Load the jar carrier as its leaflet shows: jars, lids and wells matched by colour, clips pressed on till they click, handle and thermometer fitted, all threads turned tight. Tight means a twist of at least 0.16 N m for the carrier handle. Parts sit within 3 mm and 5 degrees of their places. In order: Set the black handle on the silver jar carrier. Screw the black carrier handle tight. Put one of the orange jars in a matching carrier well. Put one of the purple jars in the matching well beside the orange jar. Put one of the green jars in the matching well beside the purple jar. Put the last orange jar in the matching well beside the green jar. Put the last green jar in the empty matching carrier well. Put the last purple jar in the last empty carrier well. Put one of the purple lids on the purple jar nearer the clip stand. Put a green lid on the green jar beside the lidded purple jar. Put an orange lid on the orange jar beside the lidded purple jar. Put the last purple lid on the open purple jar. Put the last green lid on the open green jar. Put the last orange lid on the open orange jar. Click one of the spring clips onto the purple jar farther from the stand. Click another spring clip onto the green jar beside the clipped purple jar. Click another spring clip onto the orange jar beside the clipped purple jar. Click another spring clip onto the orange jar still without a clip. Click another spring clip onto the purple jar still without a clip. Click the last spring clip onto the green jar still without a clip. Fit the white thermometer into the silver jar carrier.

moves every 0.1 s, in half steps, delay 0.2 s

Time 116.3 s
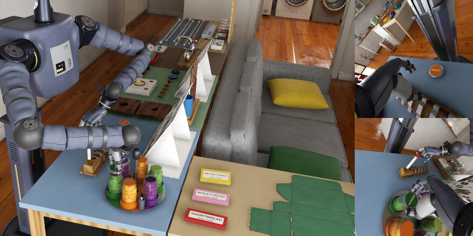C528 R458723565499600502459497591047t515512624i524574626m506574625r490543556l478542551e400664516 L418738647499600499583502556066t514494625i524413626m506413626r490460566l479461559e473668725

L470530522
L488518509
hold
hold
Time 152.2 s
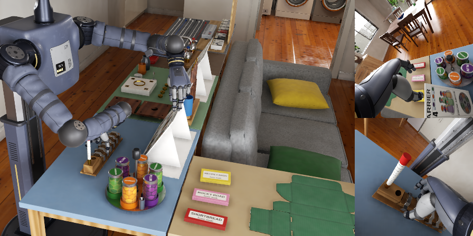C528 R432741620500600499403500524049t515503625i515591626m506543575r490540566l479539560e424681549 L508672600500600500476500597067t515494624i524413625m506412625r490460566l479461560e488648698

hold
R500514500t500503500i500497500
R500530500
R500534500e497508508
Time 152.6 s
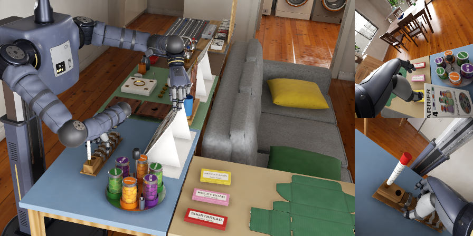C528 R432742620500600500403500524049t515503625i515591626m506543575r490540566l479539560e424681549 L508672600500600500476500597067t515494624i524413625m506412625r490460566l479461560e488648698

R500528500t500503500i500497500e498504505
R500516500
R500506500t500503500i500497500
Rt500503500i500497500
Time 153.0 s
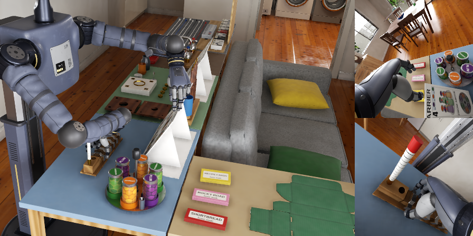C528 R432748620500600500403500525044t515506625i515587626m506543575r490540566l479539560e423682550 L508672600500600500476500597067t515494624i524413625m506412625r490460566l479461560e488648698

Ri500497500
Rt500503500i500497500
Ri500497500
Ri500501500
Rt500503500i500496500m500500499r500500499l500500499
Rt501509499i501490499m500500497r500500497l500500497
Rt501514498i502484498l501500497
Rm501500497r500500497
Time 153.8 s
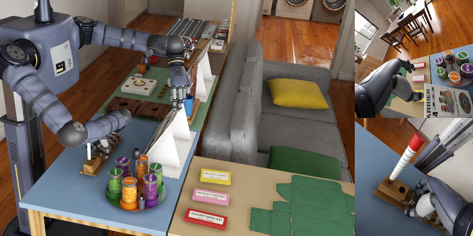C528 R432749620500600500403500524038t515510625i515584626m506543574r490540566l479539560e423683550 L508672600500600500476500597067t515494624i524413625m506412625r490460566l479461560e488648698

R500498500t501518498i501483498m501500497r500500497l501501497 L500498500
R500482500m500500497 L498486507
R502460499500502500500m500500497r500500497l500500498 L498468516
R516430496500508500500m500500497r500500497l500500498 L495444532e502468521
